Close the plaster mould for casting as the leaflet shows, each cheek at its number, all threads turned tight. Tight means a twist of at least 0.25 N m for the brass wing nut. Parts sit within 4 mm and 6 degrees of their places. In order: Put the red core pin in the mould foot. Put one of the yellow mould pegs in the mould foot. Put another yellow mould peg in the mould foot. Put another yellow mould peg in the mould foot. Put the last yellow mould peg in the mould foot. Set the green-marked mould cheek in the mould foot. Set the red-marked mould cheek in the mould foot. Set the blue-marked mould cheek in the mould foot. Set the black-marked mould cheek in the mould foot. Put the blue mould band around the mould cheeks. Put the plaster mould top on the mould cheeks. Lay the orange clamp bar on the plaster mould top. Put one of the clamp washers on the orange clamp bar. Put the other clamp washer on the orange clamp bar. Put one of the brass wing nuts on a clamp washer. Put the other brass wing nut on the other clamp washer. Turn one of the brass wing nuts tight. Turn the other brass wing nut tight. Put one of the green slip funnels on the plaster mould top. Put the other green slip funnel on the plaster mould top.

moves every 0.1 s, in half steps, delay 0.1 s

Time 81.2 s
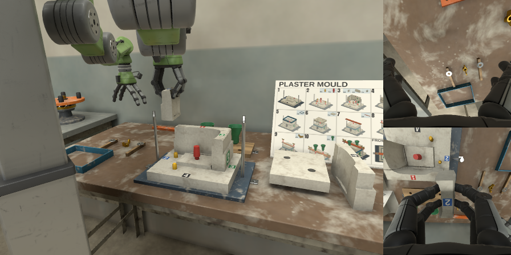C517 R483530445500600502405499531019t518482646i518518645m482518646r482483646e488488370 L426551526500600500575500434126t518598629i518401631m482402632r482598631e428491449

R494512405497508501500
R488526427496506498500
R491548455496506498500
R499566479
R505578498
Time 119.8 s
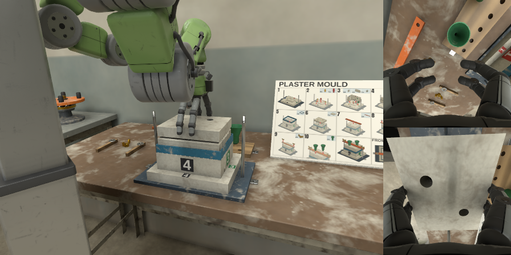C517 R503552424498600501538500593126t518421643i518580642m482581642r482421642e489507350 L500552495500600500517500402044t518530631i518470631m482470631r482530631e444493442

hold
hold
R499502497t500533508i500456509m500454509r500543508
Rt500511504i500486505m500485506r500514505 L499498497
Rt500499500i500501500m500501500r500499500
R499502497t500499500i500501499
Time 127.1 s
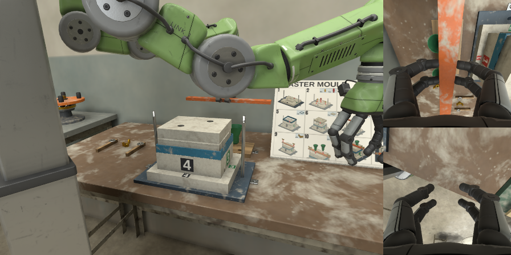C517 R587552362499600500600501508048t518468647i518532647m482531647r482469647e512504352 L535543472500600500459500409025t517521630i518480630m482480630r482520630e464488442

L511480483
L501488494
hold
hold
L498492499
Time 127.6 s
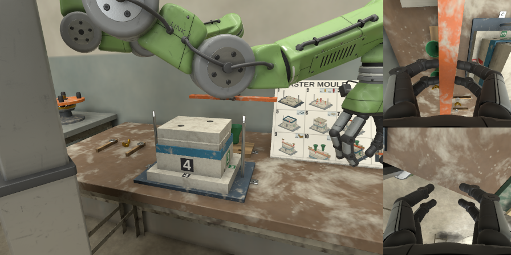C517 R587552362500600500600500508048t518468647i518532647m482531647r482469647e512504352 L537541470500600500459500409025t517521630i518480630m482480630r482520630e465487442

hold
R496498500 Lt502480487i499529479m499530479r499470479
L497492501i499529480m499530480r499470479
Li499530479m499530479r499470479
Lt499481488i499530480m499530480r499469479
Li499530479m499530479r499469479
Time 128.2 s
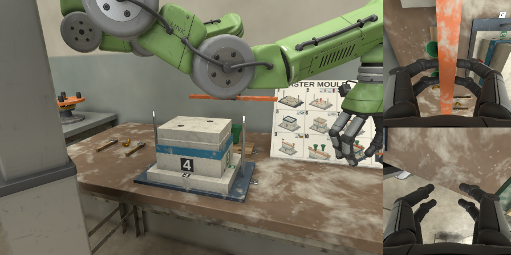C517 R587552362500600500600500508048t518468647i518532647m482531647r482469647e512504352 L537541470500600500459500409025t519521630i518480630m482480630r482520630e465487442

hold
B497501500
B487503500
B474506501
B460510501
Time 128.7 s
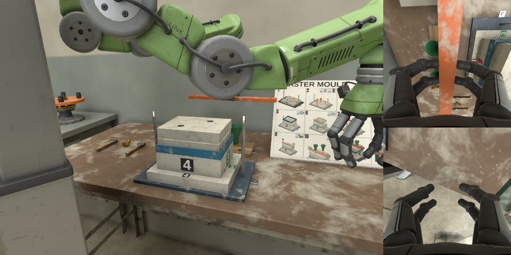C517 R584553361499600499600501508048t518468647i518532647m482531647r482469647e507504350 L534542469500600499460499409025t517521630i518480630m482480630r482520630e460487439

Lt502480487i499530479m499530479r499470479 B450513501
Li499530479m499530479r499470479 B442514501
Li499530479m499530479r499470479 B439515502
Lt499481488i499530479m499530479r499469479 B440515502
Li499530479m499530479r499469479 B444514502
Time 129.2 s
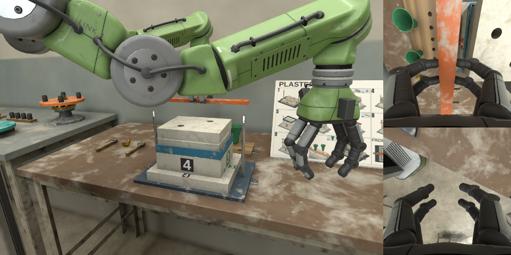C517 R554551348500600500600500509048t518468647i518532647m482531647r482469647e479504338 L503540456501600500460500408025t519521630i518480630m482480630r482520630e432487427

Li499530479m499530479r499470479 B452511501
Li499530478m499530479r499470478 B463509501
R502500501 Lt501481487i499530479m499530479r499470479 B475506501
Re500502500 Li499530479m499530479r499470479e498492499 B489503500
Li499530478m499530478r499470478
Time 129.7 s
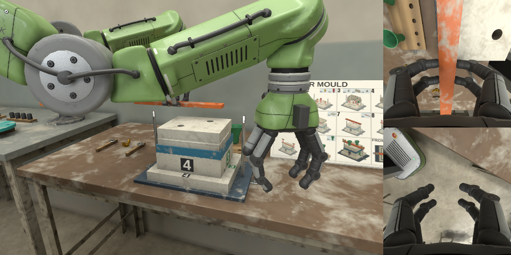C517 R537551341500600500600500509048t518468647i518532647m482531647r482469647e463505331 L486540449501600500460500408025t519521630i518480630m482480630r482520630e416487420

Lt499481488i499530479m499530479r499469479
Li499530478m499530479r499469478
hold
hold
hold
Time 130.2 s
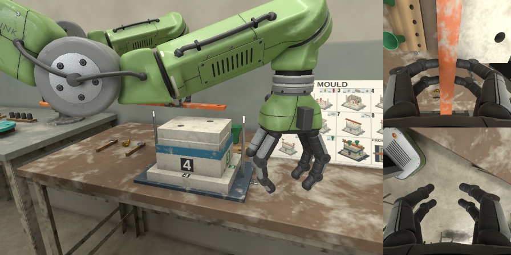C517 R539552342500600499600500509048t518468647i518532647m482531647r482469647e464505331 L488541450500600500460500408024t519520630i518480631m482480630r482520630e416486420

hold
hold
hold
hold
L509488487
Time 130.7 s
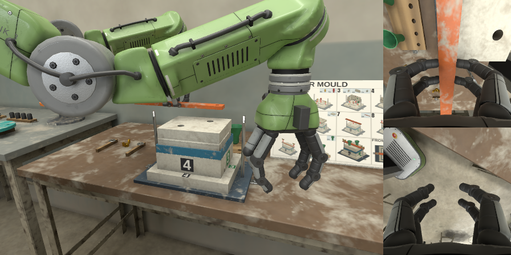C517 R539552342500600499600500509048t518468647i518532647m482531647r482469647e464505331 L488541450500600500460500408024t519520630i518480631m482480630r482520630e416486420

L517480471
L531474455500498500500
L542472443
L556470429500498500500
L565472420501498498500
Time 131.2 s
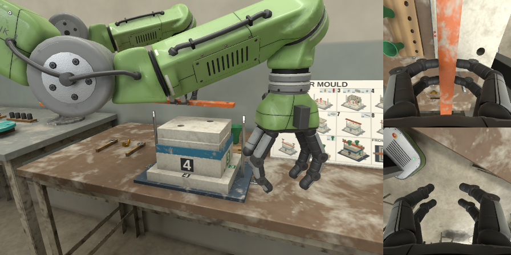C517 R538552342500600500600500509048t518468647i518532647m482531647r482469647e464505331 L498537437500600500461500408024t519520630i518480631m482480630r482520630e423482417

L567480415
L563488415500498500500
L554494424498498499500
Re502498501 L542496438e542492479
L529498456e530496484
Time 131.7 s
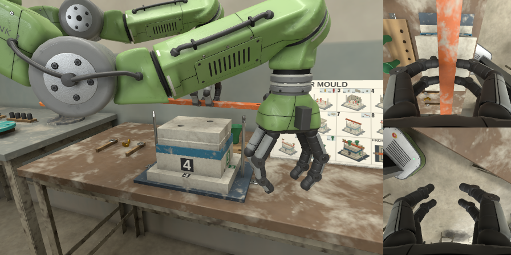C517 R539552342500600500600500509048t518468647i518532647m482531647r482469647e463505331 L514536417499600500463500407024t519520630i518480631m482480630r482520630e437476410

L519496471
L507494486
hold
hold
hold
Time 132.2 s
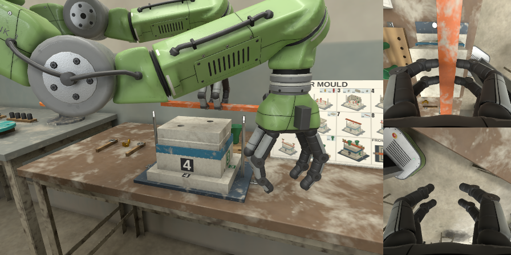C517 R539552342500600500600500509048t518468647i518532647m482531647r482469647e463504331 L517536413500600500463500407024t519520630i518480631m482480630r482520630e439476409

hold
hold
hold
L495494502
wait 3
L481492511
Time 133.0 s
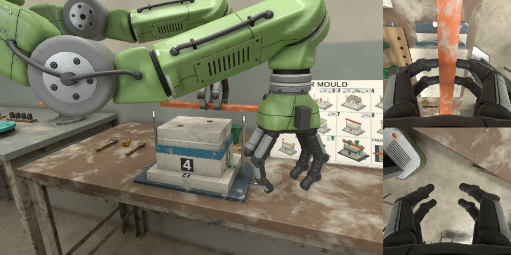C517 R539552342500600500600500509048t518468647i518532647m482531647r482469647e463504331 L517536413500600499463499407024t519520630i518480631m482480630r482520630e439476409

L466494523498498499500
L453496537
L446496540498500499500
L449498539498500499500
L457498532497500501500
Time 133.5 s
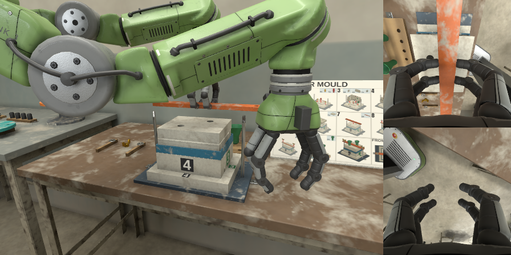C517 R539552342500600500600500509048t518468647i518532647m482531647r482469647e463504331 L507537421501600498463499407024t519520630i518480631m482480630r482520630e429480412

L472502520497500501500
L487508507
L496512500
L498514499
L496512500
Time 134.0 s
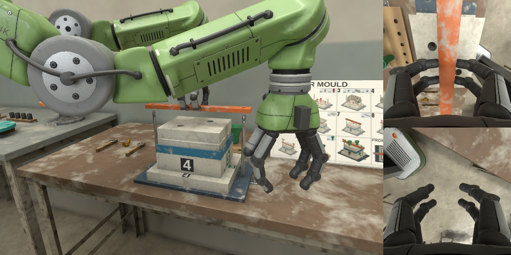C517 R539552342500600500600500509048t518468647i518532647m482531647r482469647e464504331 L503540424500600497464497407024t519520630i518480631m482480630r482520630e426482413

L496510500
L496504500
hold
hold
hold
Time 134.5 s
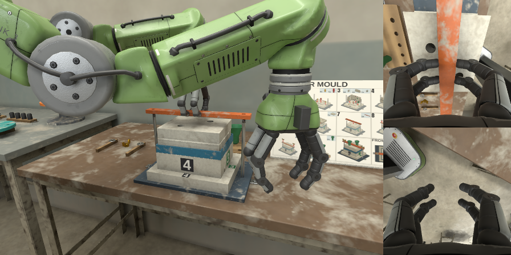C517 R539552342500600500600500509048t518468647i518532647m482531647r482469647e463504331 L503543424500600497464497407024t519520630i518480631m482480630r482520630e426483413

hold
L496502500
L496512500
L496518500
L497514501
L497506501
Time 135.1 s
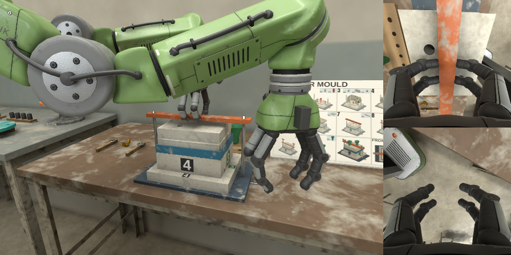C517 R539552342500600500600500509048t518468647i518532647m482531647r482469647e463504331 L503548424500600497463497407024t519520630i518480631m482480630r482520630e426485413

hold
hold
hold
L496502500
L496514500t500485491i500525484m500524486r500476485
Lt500495497i500510496m500509496r500490496
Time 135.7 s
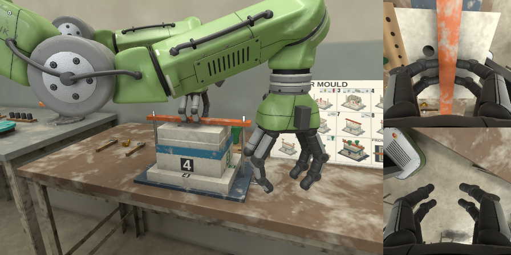C517 R539552342500600500600500509048t518468647i518532647m482531647r482469647e463504331 L503550424501600497463497407024t519520630i518480630m482480630r482520630e426486413

L496502498t500501500i500500501m500500501r500499500
Li500499500m500499500r500501500
Lt500502500i500498500m500498500r500501500
Lt500502500i500498500m500498500r500501500
Lt500506501i500494500m500494501r500505500
Lt500508500i500490500m500490501r500510500
